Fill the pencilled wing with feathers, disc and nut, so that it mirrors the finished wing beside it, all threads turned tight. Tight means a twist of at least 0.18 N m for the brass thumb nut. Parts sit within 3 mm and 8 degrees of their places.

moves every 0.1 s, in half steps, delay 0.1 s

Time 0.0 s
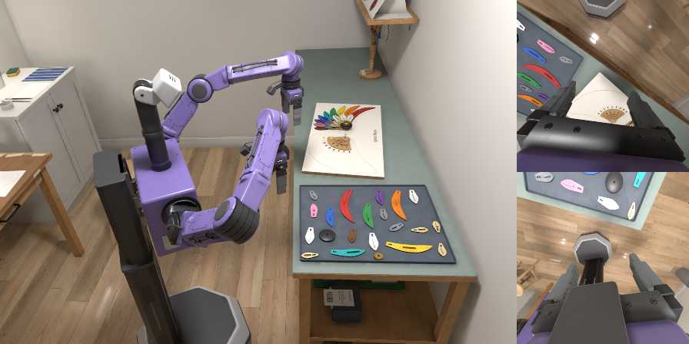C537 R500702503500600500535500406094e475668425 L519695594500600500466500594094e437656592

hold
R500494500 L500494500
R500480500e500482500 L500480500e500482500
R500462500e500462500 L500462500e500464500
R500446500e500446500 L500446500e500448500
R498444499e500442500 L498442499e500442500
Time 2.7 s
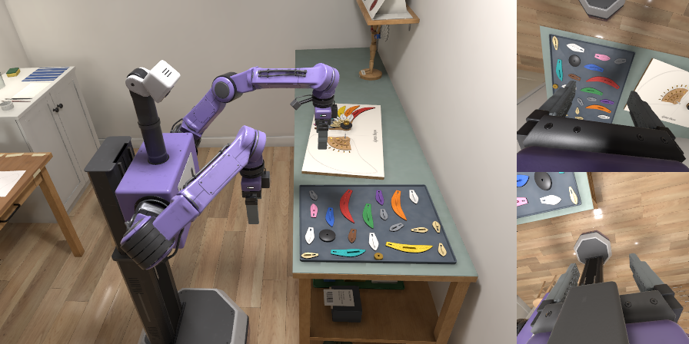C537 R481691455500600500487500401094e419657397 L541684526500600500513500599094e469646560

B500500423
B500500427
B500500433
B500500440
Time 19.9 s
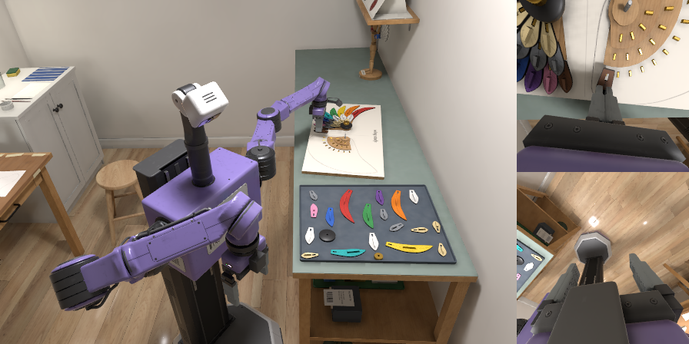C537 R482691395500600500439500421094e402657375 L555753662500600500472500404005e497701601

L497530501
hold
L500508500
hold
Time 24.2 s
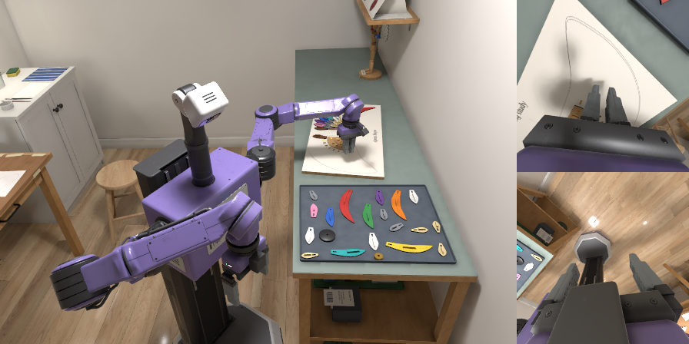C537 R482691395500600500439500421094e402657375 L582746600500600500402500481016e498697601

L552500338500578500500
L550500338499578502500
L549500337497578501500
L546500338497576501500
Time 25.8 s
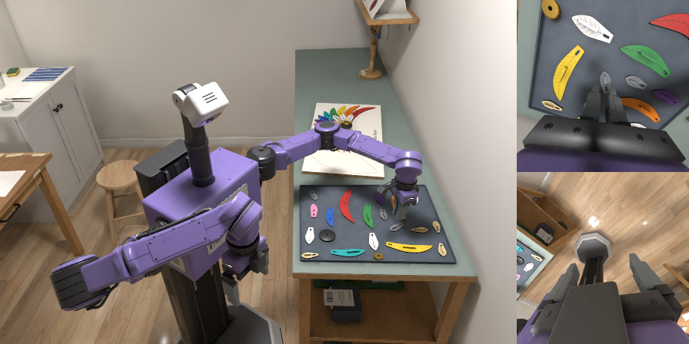C537 R482691395500600500439500421094e402657375 L605747496500600500496500600016e553700564

L512532393498552499500
L508540419500540500500
L507544445500528500500
L504540469
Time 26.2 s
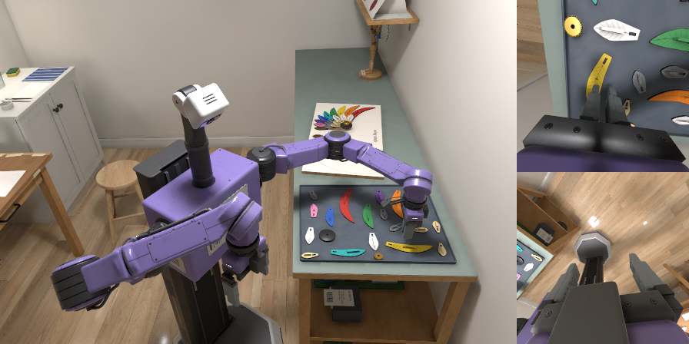C537 R482691395500600500439500421094e402657375 L607752484500600501517500599016e558703552

L503530486498508499500
L501518494
hold
hold
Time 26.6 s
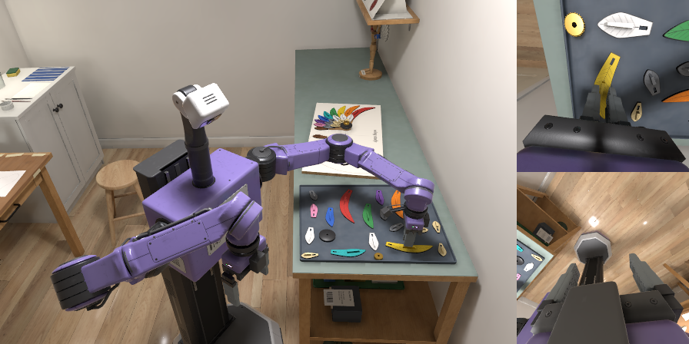C537 R482691395500600500439500421094e402657375 L607756482500600500520500598016e558704551

hold
L500500500
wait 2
L500510500
L500520500
L500526500
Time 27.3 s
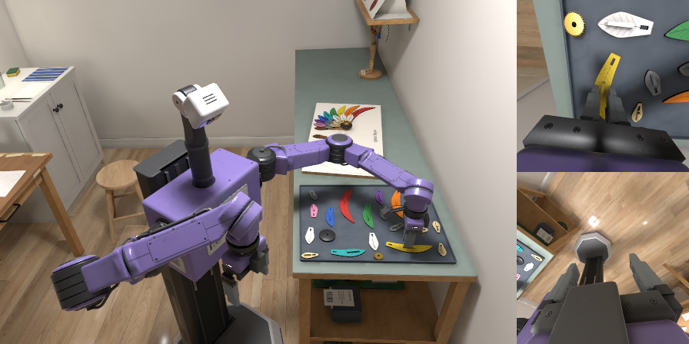C537 R482691395500600500439500421094e402657375 L607757482500600500520500598016e558704551

L500524500
L500522500
L500520500
hold
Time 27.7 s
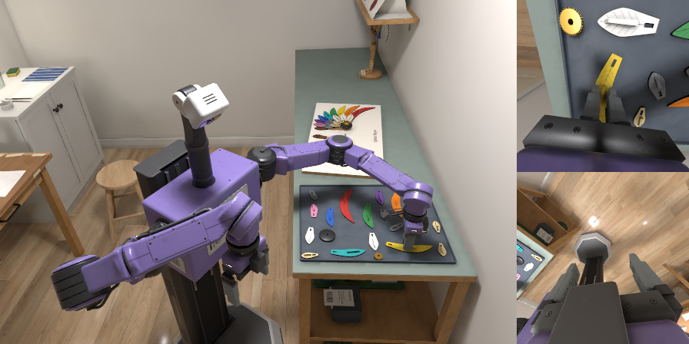C537 R482691395500600500439500421094e402657375 L607761482500600500520500598016e558706551

hold
hold
hold
L500504500500500500484
hold
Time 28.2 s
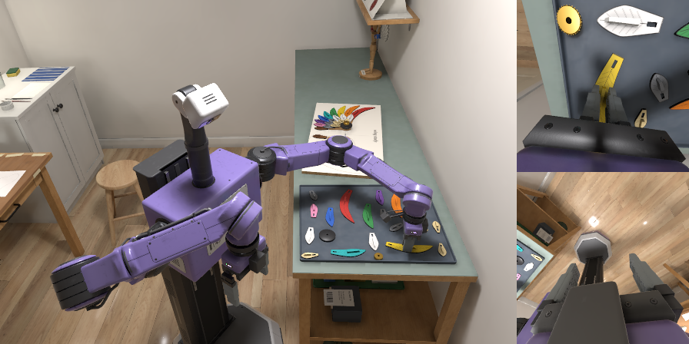C537 R481691395500600500439500421094e402657375 L607762482500600500520500598014e558706551

hold
hold
L500492500
L500470500
L497442512500488500500
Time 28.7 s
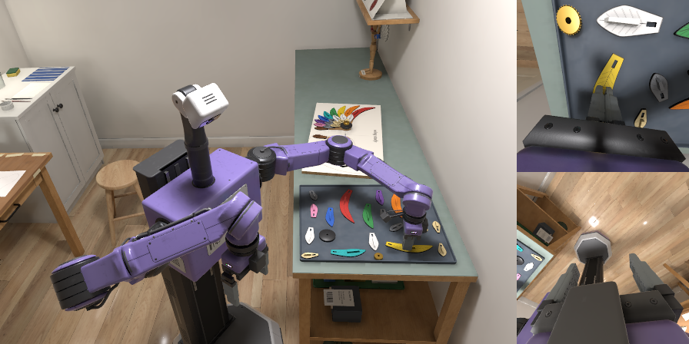C537 R482691395500600500439500421094e402657375 L607761482500600500520500598005e558705551

L490414531500468500500
Re501500498 L482412556500444500500e483478549
L475426579500422500500e470488566
L471452595502406501500
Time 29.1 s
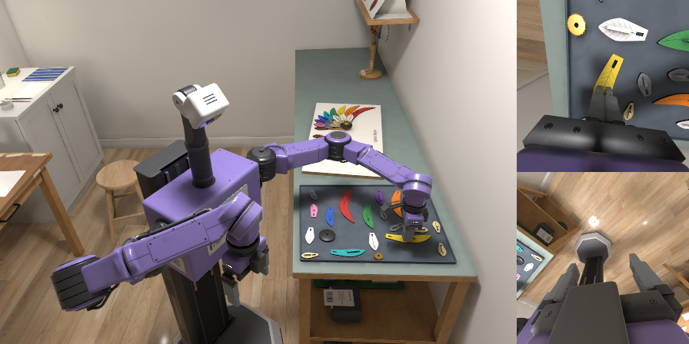C537 R481691395500600500439500421094e403657375 L605749487500600500502500600005e556702557

L470474603502398501500
L471488606502394501500
L469496605500394500500
L468498607499394502500
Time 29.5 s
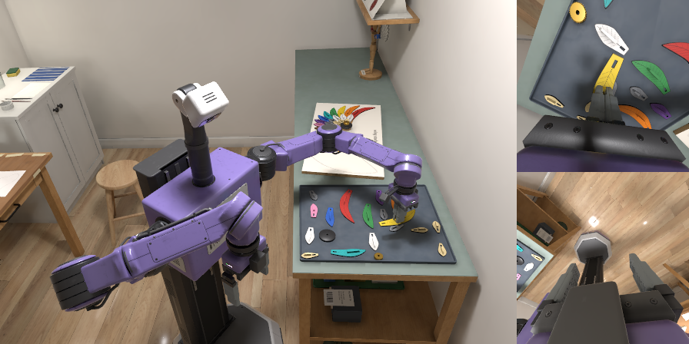C537 R482691395500600500439500421094e403657374 L601745503500600500451500587005e549701570

L468500607500394500500
L469500605499394502500
L469500605500394500500
L467500604500394500500
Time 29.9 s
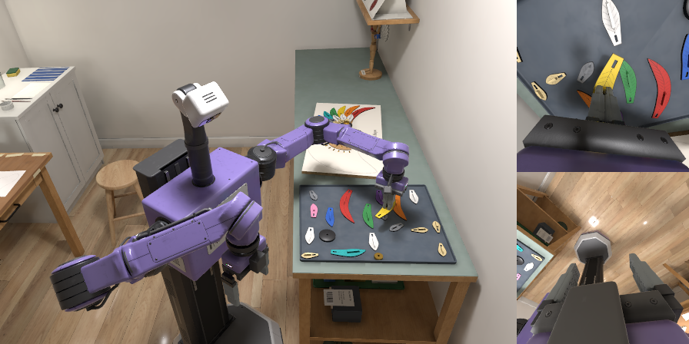C537 R482691395500600500439500421094e402657374 L596745519500600500412500547005e539699582

L469500605500394500500
L469500605499392502500
L469500605499392502500e424486545
L469500605501394503500
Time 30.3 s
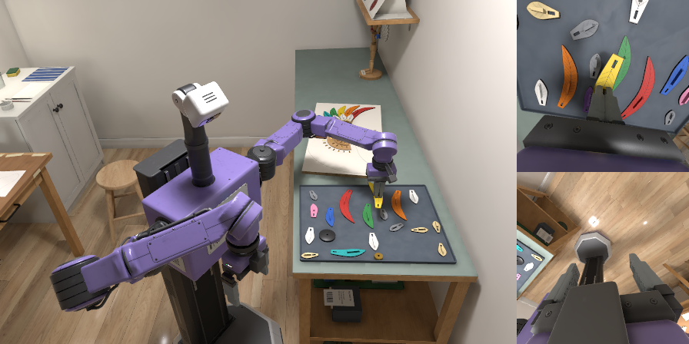C537 R482691395500600500439500421094e402657374 L592745536501600500400501491005e527697591

L469500605502394501500
L469498605502394501500
L467498604500394500500
L467500604500394500500
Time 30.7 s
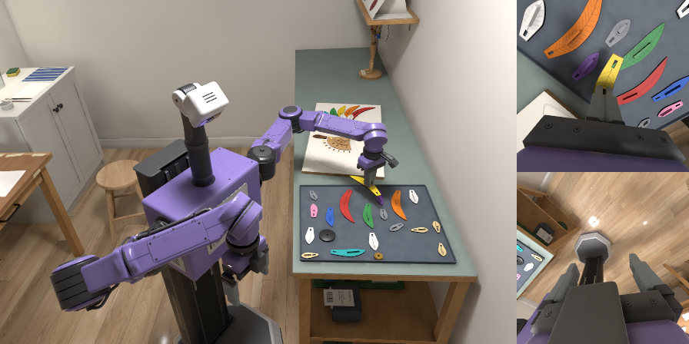C537 R482691395500600500439500421094e402657374 L587745554500600500426500433005e515697597

L468500607500394500500
L469500605500394500500
L469500605502394501500e433504514
L469500605502394501500
